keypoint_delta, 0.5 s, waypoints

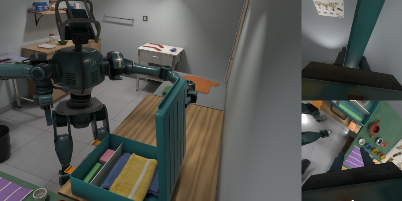R -388 527 799, 6 99 -10, 43 -11 -90, 50. L 178 444 880, -33 0 -94, 94 -13 -33, 35. Base. Camera 1646, 4 45 89, 100 -9 0

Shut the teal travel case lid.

R499500500 L489497501495496500496500502 B500500500
